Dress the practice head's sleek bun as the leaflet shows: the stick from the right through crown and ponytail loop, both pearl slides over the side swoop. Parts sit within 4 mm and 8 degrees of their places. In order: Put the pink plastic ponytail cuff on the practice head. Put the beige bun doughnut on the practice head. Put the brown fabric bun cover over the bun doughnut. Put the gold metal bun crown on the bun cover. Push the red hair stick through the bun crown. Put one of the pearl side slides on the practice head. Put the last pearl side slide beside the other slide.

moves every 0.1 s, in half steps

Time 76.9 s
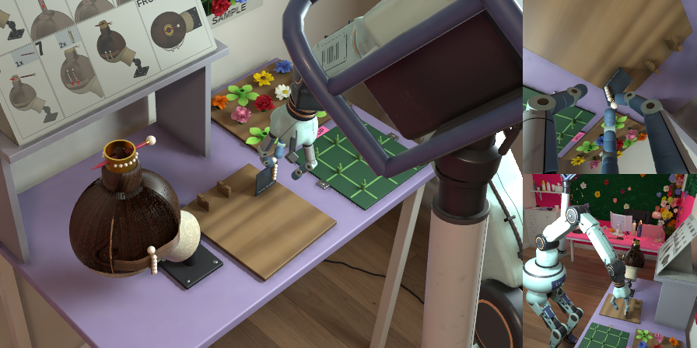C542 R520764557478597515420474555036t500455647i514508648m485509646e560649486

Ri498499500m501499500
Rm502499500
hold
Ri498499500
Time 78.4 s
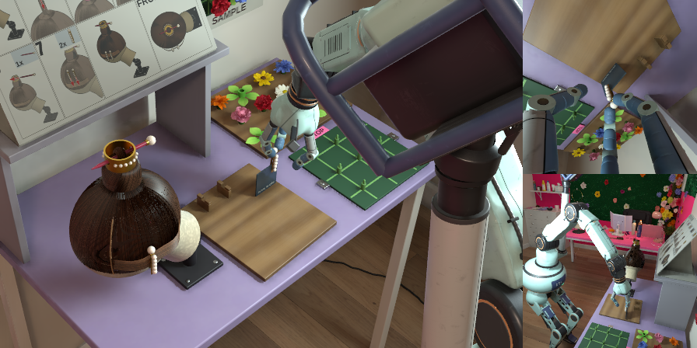C542 R520756557478597515421474555033t500455647i512507648m487507647e561646484

R497424496
R494414489
R487418466498502500500
R480428439
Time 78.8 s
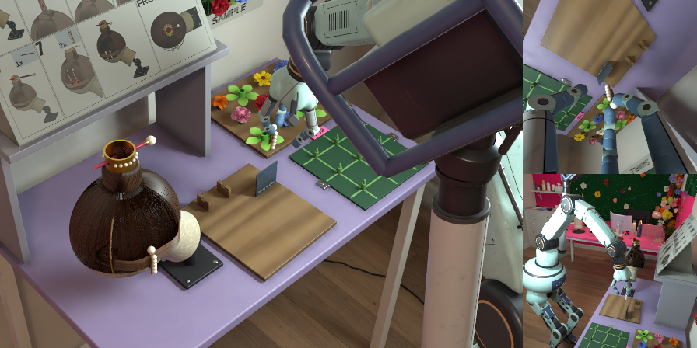C542 R518738552478597515421474556033t500455647i512507648m487508647e564637476

R474446417498502500500
R470460408498504500500
R470466404496504501500
R470468406496502501500
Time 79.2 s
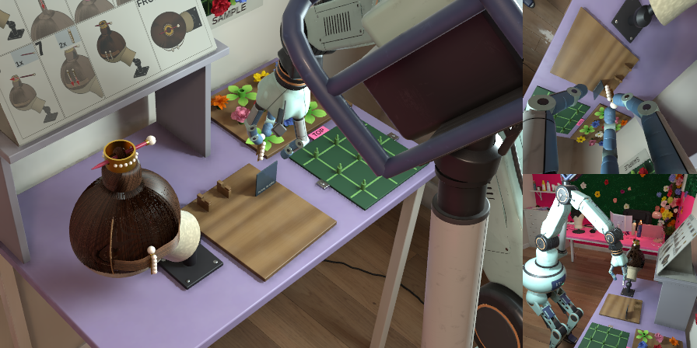C542 R512729532478597514423474558033t500455647i512507648m487508647e566626462

R470468404496502501500
R470468404496504501500
R470468404496504501500
R469468402496504501500
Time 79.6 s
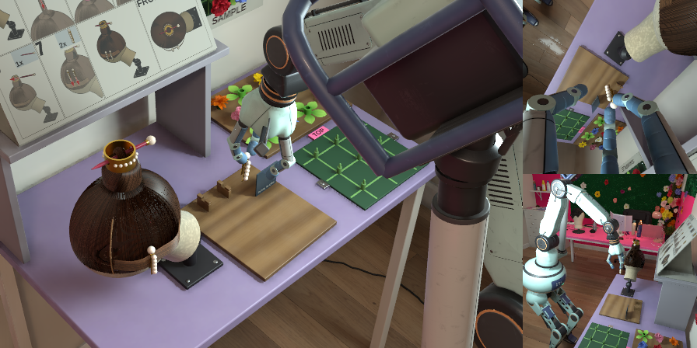C542 R505722510478597514425474561033t500455647i512507648m487508647e569619449

R468468404
R466470407496502503500
R460476408496504503500
R450480410496504501500
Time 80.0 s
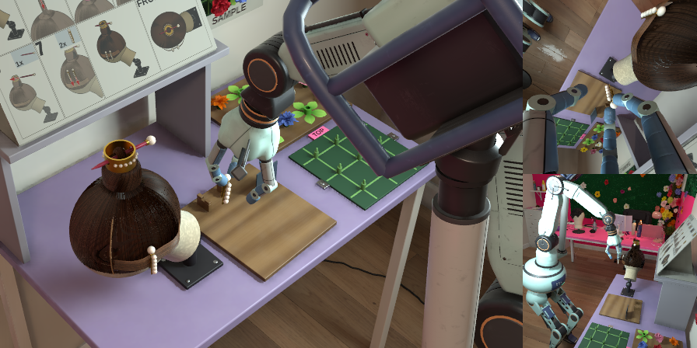C542 R496716490477596513427474563033t500455647i512507648m487508647e574614440

R441488415496502501500
R437496424
R437502437496502501500
R442506452
